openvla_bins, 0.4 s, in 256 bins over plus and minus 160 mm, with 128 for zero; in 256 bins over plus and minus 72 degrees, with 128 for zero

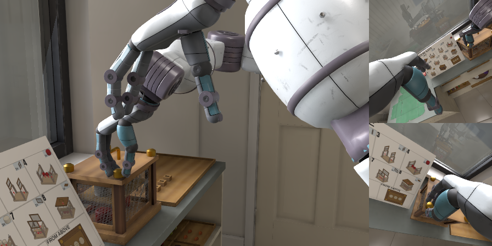R -156 108 1092, 3 98 20, -86 -7 51, 18, tips 21 39 153, 34 77 155, 9 76 154. L -26 -22 677, 0 98 22, 94 7 -32, 119, tips 21 14 152, 30 -130 154, 6 -130 154. Base. Camera 543, 0 -97 -23

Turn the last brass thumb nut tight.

128 128 128 128 208 146 6 128 128 128 128 128 128 128 128 128 128 128 128 128 128 128 255 128 128 128 128 128 128 128 128 128 128 128 128
